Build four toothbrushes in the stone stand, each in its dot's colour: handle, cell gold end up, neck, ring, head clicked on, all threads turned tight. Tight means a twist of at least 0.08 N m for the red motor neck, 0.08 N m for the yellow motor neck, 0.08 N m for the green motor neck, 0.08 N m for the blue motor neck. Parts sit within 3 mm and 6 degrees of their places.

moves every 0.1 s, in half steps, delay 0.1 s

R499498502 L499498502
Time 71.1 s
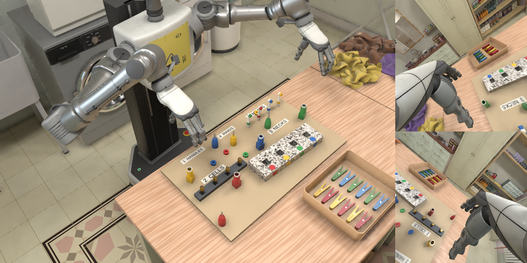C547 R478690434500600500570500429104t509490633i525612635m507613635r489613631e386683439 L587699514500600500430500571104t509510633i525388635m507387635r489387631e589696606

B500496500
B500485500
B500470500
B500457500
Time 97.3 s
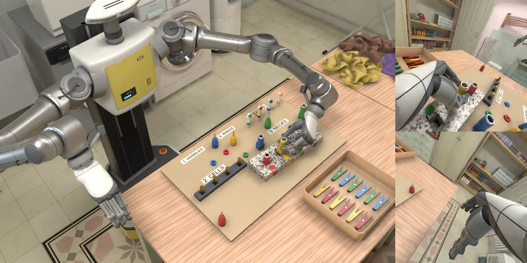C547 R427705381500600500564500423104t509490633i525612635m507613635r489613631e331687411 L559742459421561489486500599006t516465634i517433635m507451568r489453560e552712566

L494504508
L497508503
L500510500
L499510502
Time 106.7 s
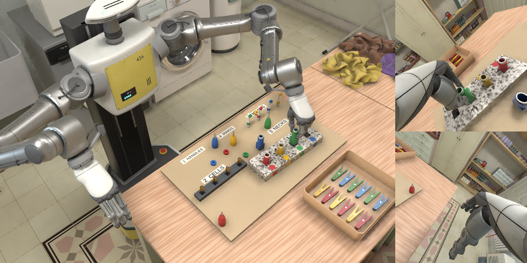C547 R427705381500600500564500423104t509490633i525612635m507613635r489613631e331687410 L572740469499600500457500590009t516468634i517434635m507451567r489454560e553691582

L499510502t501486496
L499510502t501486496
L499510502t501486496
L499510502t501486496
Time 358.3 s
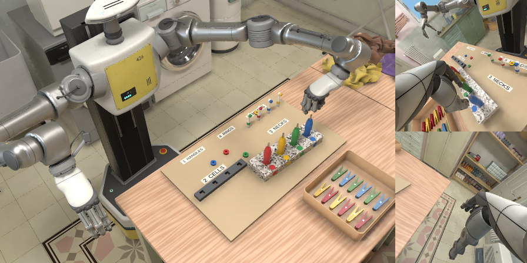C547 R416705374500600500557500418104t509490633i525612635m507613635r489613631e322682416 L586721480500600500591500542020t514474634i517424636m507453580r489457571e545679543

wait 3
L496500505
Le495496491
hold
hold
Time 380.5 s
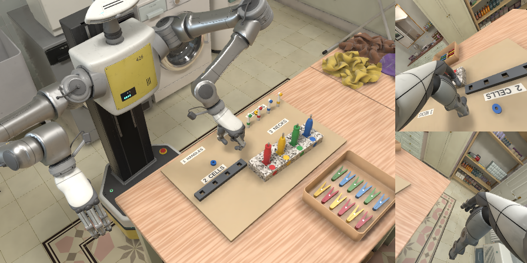C547 R416705374500600500557500418104t509490633i525612635m507613635r489613631e322683416 L510744459504600497420505560017t516473622i517426623m507453580r489456571e539659543

L429544489499524502500
L454540493500516500500
L474532500500508500500
L490516502
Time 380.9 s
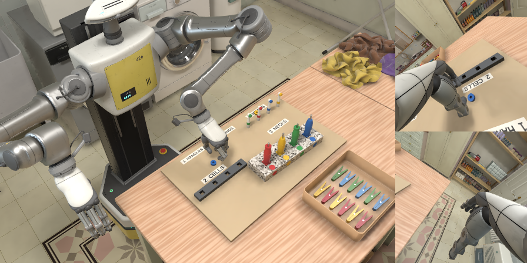C547 R416705374500600500557500418104t509490633i525612635m507613635r489613631e322683416 L497753456504600497429505571017t516473622i517426623m507453580r489456571e537666533

hold
L500498503
hold
L499500502
L499506502
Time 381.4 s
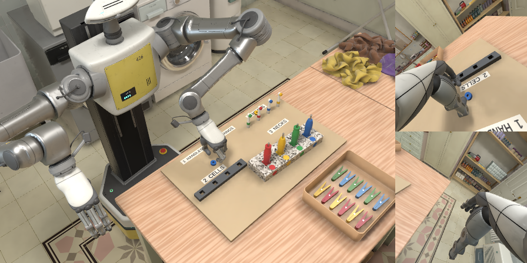C547 R416705375500600500557500418104t509490633i525612635m507613635r489613631e322683416 L497755457504600497430505571017t516473622i517426623m507453580r489456571e537668531

L500514500
L502524501
L500532503
L500530503
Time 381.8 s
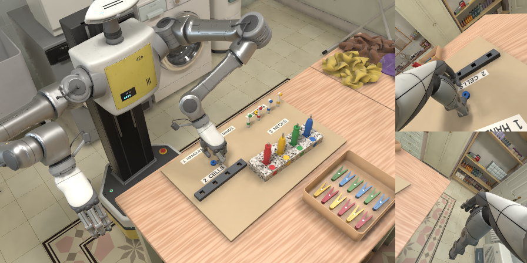C547 R416705374500600500557500418104t509490633i525612635m507613635r489613631e322683416 L496759456504600497430505571017t516473622i517426623m507453580r489456571e537670530

L500524503
L499516504e499508494
L499508504
L500504503
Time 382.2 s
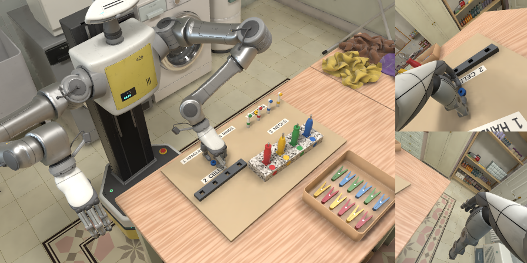C547 R416705375500600500557500418104t509490633i525612635m507613635r489613631e322683416 L496763456504600497430505571017t516473622i517426623m507453580r489456571e537674529

hold
Lt500501501
hold
Lt500499501i500501500
L500502503500502500500t501496501i501505500
hold
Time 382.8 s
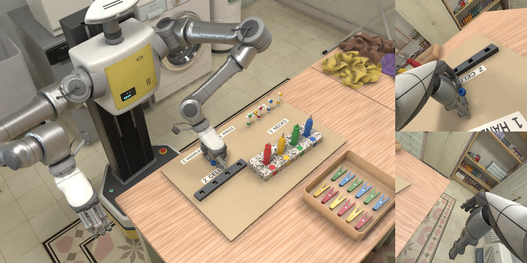C547 R416705375500600500557500418104t509490633i525612635m507613635r489613631e322683416 L496763456503600497430505571016t516473621i517426623m507453580r489456571e537674529

L502502501500502500500i501505500
Lt501496500i500504500
L502504501498502499500t501495500i500504500
L502504501498502499500i500504500
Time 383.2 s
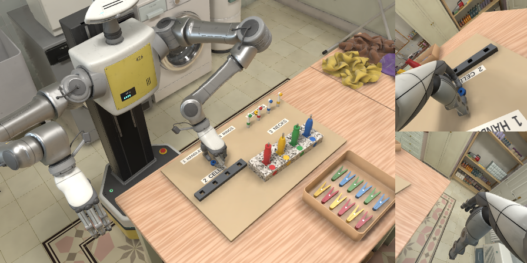C547 R416705375500600500557500418104t509490633i525612635m507613635r489613631e322683416 L496763456503600497431504572012t516471622i518432623m507453580r489456571e538674529

L502502501500502500500i501505500
L502500501500502500500t501496500
L502488504500502500500t500500501i500501500
L506472505t500497499i500503498m500500498r500500498
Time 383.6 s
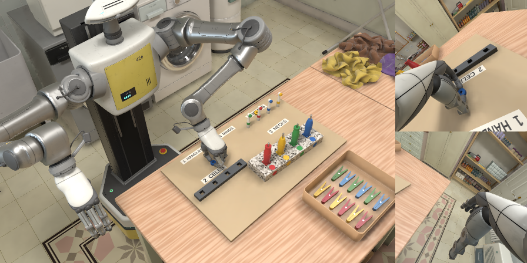C547 R416705374500600500557500418104t509490633i525612635m507613635r489613631e322683416 L497763456503600496432505573008t517469622i519435624m507453580r489456571e538674530

L526452509m500500497r500500497
L551442516t500496499i500504499m500500496r500500497
L574440524m500500497r500500497e522456577
L588444528500498500500m500500497r500500497e521460585
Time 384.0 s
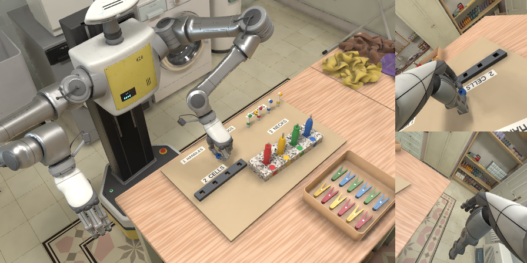C547 R416705374500600500557500418104t509490633i525612635m507613635r489613631e322683416 L504754458503600496432505574008t517469622i519436624m507453576r489456568e540668537

L594446527t500496499m500499497r500499497e517466586
L595448526e514472584
L594446525e510474580
L592446526500498500500e505476576
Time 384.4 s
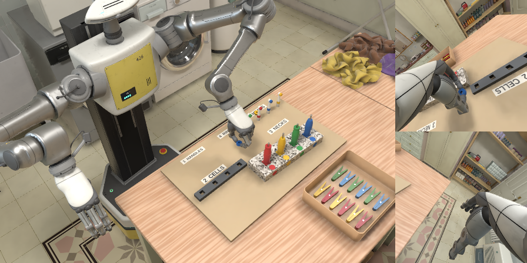C547 R416705374500600500557500418104t509490633i525612635m507613635r489613631e322683416 L523743463503600497432505573008t517468622i518436624m507452573r489455565e544661555

L591446528e502480571
L593446529498498499500e499484564
L595452529e499488558
L598458528e498492550
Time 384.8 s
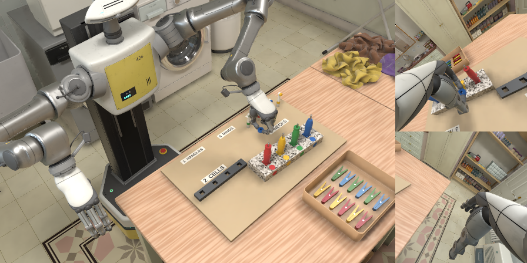C547 R416705375500600500557500418104t509490633i525612635m507613635r489613631e322682416 L543732468503600496431505572008t517468622i518436624m507452573r489455565e544656571

L601466528
L603470529501498498500
L603478529
L603482529498498499500
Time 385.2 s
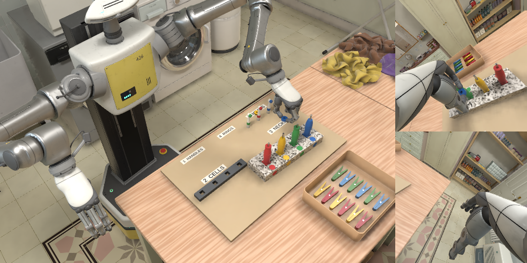C547 R416705375500600500557500418104t509490633i525612635m507613635r489613631e322682416 L564725474503600497431504572008t517468622i518436624m507452573r489455565e544655581

L598488528498498499500e501506514
L587494527e501504506
L560504518
L535514511
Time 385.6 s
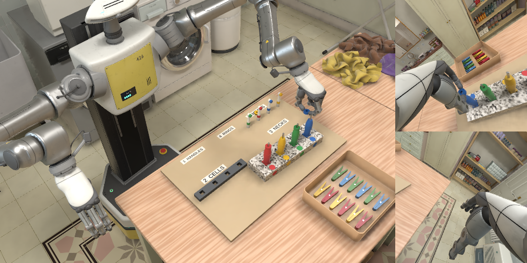C547 R416705375500600500557500418104t509490633i525612635m507613635r489613631e322682416 L583724479503600497430505572008t517468622i518436624m507452573r489455565e544656585

L513514506
L503508503
hold
hold
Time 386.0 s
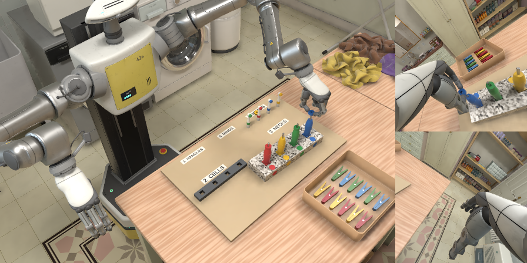C547 R416705375500600500557500418104t509490633i525612635m507613635r489613631e322682416 L586726479504600496430505571008t517468622i518436624m507452573r489455565e545658585

hold
L500500503
hold
L497500503498500499500
L497502503496500499500
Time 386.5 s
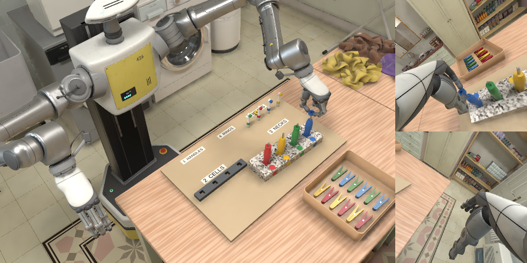C547 R416705375500600500557500418104t509490633i525612635m507613635r489613631e322682416 L586727479504600496430505571008t517468622i518436624m507452573r489455565e545658585

L497504503
L499506502
L499508502
L499508502
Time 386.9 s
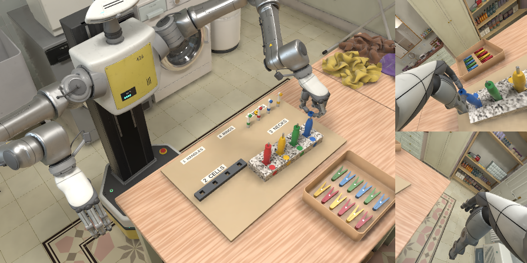C547 R416705375500600500557500418104t509490633i525612635m507613635r489613631e322682416 L586728479504600495430507571008t517468622i519436624m507452573r489455565e545659586

L499510504
L500510503
L500508503
L499508502
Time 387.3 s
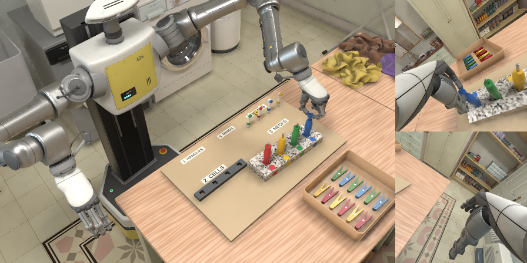C547 R416705375500600500557500418104t509490633i525612635m507613635r489613631e322682416 L586730479504600495430507571008t517468622i518436624m507452573r489455565e546660586

L497508503
L497508503
L500508503
L500508503
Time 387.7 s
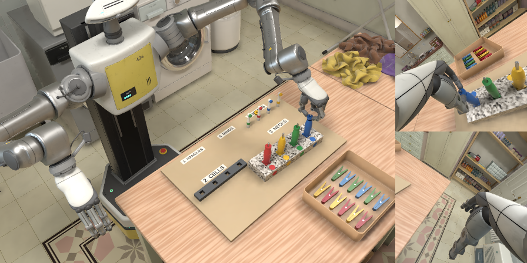C547 R416705375500600500557500418104t509490633i525612635m507613635r489613631e322682416 L586732479504600495430507571008t517468622i518436624m507452573r489455565e546661586

L500508503
L499508502
L499506502
hold
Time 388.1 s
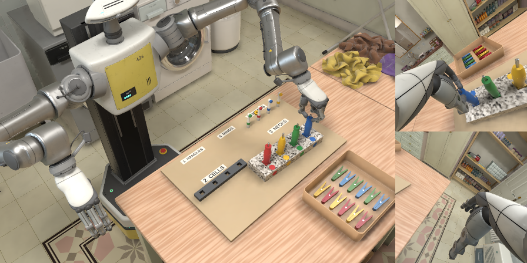C547 R416705375500600500557500418104t509490633i525612635m507613635r489613631e322682416 L586734479504600495430507571008t517468622i518436624m507452573r489455565e547662586

hold
L499498502500498500500t500497500i501503499
Lt500499500i500501500
L500500503500498500500t500501500i500499500
hold
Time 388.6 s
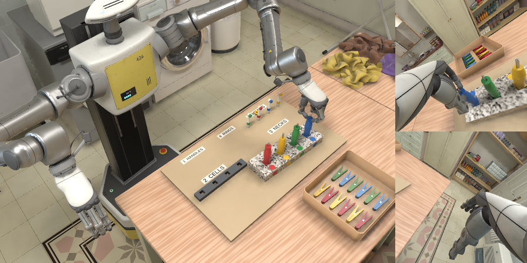C547 R416705375500600500557500418104t509490633i525612635m507613635r489613631e322682416 L586734479504600495430507571008t517469622i519436624m507452573r489455565e547663585

L499500504500498500500t500501500i500499500
L499498502500496500500t500501500i500499500
L499496502t499503500i499497500
L499492502t499506500i499492499m500500502r500501502
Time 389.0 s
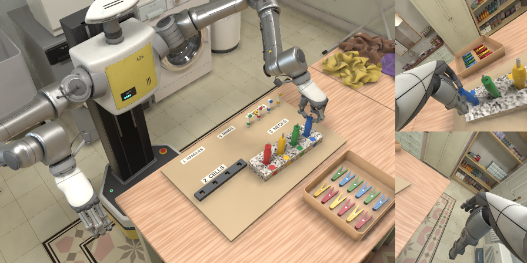C547 R416705375500600500557500418104t509490633i525612635m507613635r489613631e322682416 L586734480504600495428506569010t516470622i518434624m507452573r489455565e547663585

L499480502t499505500i499492499m500501505r500501504
L496468505500498500500t500502500m500501506r500501505
L489458514500488500500t500499500r500500504e489474504
L476458527500474500500t500498500m500500502
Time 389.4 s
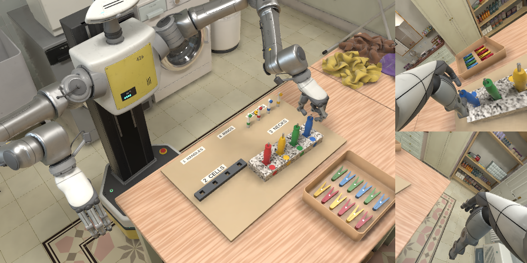C547 R416705375500600500557500418104t509490633i525612635m507613635r489613631e322682416 L586731479504600495428506569019t515475622i517426623m507453577r489457569e546661586

L455478546500456500500
L438506563503438500500m500500501r500500501
L429526571502430501500
L427534574502428501500e497490485
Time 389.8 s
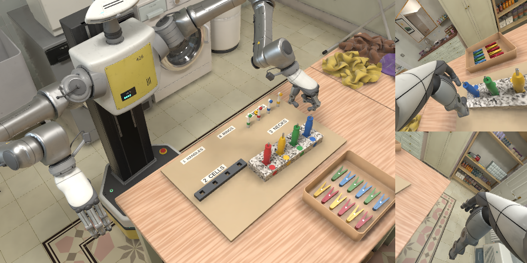C547 R416705375500600500557500418104t509490633i525612635m507613635r489613631e322682416 L577727488505600496411506545018t516473622i517425623m507453579r489456571e544657589

L427538574502426501500e499488473
L427536574503426503500e499488463
L427538574503426503500e500490459
L427538574503428503500e498492455
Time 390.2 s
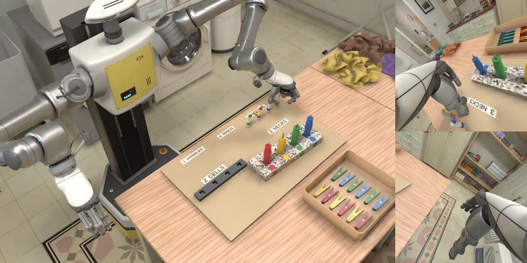C547 R416705375500600500557500418104t509490633i525612635m507613635r489613631e322682416 L563734503506600498400506494018t516473622i517425623m507453580r489456571e544655587

L428538573503428503500
L433542567503434503500
L452558549503452503500
L473570530503472503500
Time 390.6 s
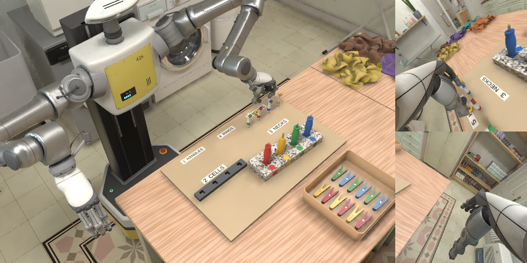C547 R416705375500600500557500418104t509490633i525612635m507613635r489613631e322683416 L548742517505600501415505447018t516473622i517425623m507453580r489456571e544654580

L487564516503486503500
L494544508
L496522505
hold
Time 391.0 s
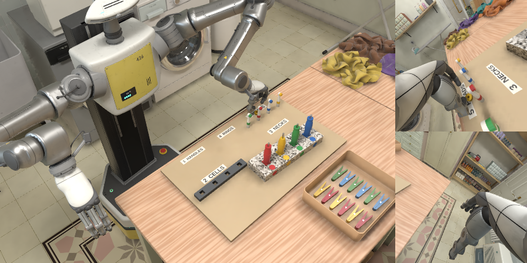C547 R416705374500600500557500418104t509490633i525612635m507613635r489613631e322683416 L544754521504600503423505436018t516473622i517425623m507453580r489456571e546660575

L500500503
hold
hold
L500506503
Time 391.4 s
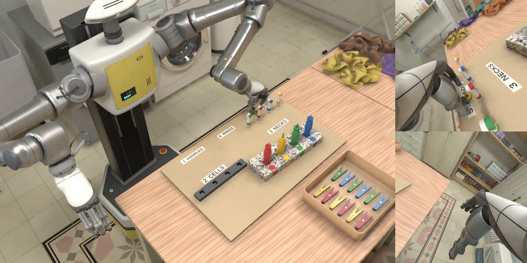C547 R416705375500600500557500418104t509490633i525612635m507613635r489613631e322683416 L544755521504600503423505436018t516473622i517425623m507453580r489456571e546661574

L500514503e508522499
L499526502e522560510
L500532503e527586514
L502532504e523580516
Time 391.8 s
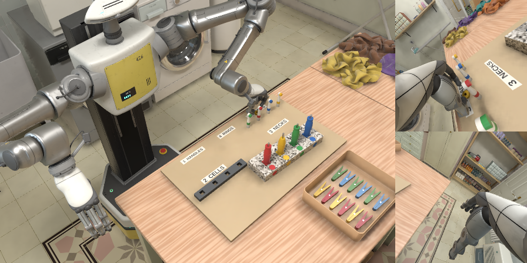C547 R416705374500600500557500418104t509490633i525612635m507613635r489613631e322683416 L544759521504600503423505436018t516473622i517425623m507453580r489456571e548666575

L500526503e515560510
L499516502e509538505
L499508502
hold
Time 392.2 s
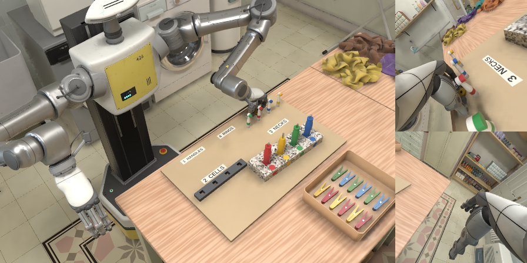C547 R416705375500600500557500418104t509490633i525612635m507613635r489613631e322682416 L544763521504600503423505436017t516473622i517425623m507453580r489456571e552679578

L500504503
hold
Lt500501501
Lt500499501i500501500
Lt501496501i501505500
L500504503500502500500
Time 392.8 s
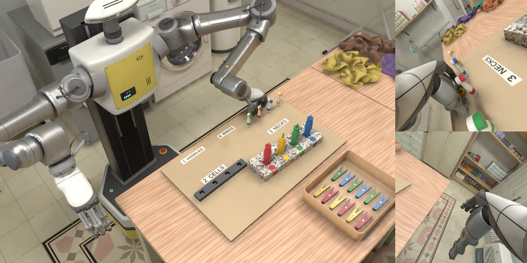C547 R416705375500600500557500418104t509490633i525612635m507613635r489613631e322682416 L544763521504600503423505437017t516472622i517426623m507453580r489456571e552680578

Li501505500
L502504504500502500500t501496500i500505500
Lt501495500
L502504504502502501500i500505500
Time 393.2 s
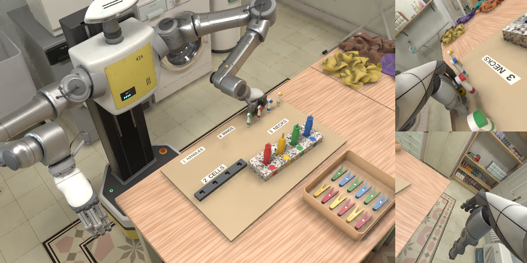C547 R416705374500600500557500418104t509490633i525612635m507613635r489613631e322682416 L544763521504600502422504438011t516471622i518432624m507453580r489456571e552680578

Li501505500
L502502504500502500500t500500501i500501500
L500488503t500497499i500503498m500500499r500500498
L499470502500502500500t500497499m500500497r500500497
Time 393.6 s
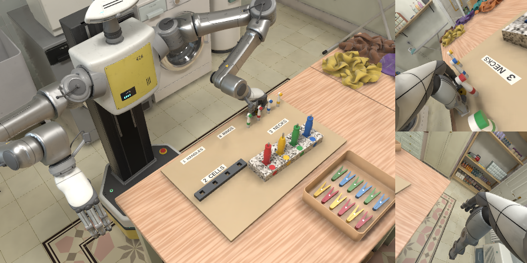C547 R416705375500600500557500418104t509490633i525612635m507613635r489613631e322682416 L544763521504600502421504439009t516469622i518434624m507453580r489456571e552680579

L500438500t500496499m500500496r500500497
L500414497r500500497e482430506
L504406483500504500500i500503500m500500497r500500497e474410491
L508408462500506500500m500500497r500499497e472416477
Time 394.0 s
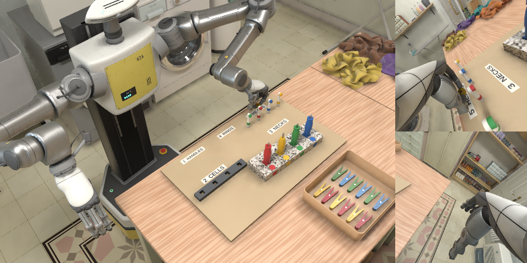C547 R416705375500600500557500418104t509490633i525612635m507613635r489613631e322682416 L545750520504600502420504440008t517468622i518434623m507453576r489456567e550672581

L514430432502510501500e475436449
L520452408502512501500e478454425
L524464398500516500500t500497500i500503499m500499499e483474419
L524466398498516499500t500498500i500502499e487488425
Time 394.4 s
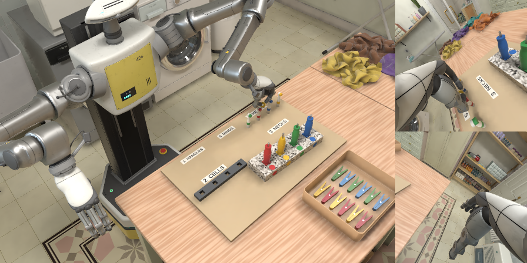C547 R416705374500600500557500418104t509490633i525612635m507613635r489613631e322683416 L548737504503600503416504446004t517466622i519437623m507453573r489455565e545657572

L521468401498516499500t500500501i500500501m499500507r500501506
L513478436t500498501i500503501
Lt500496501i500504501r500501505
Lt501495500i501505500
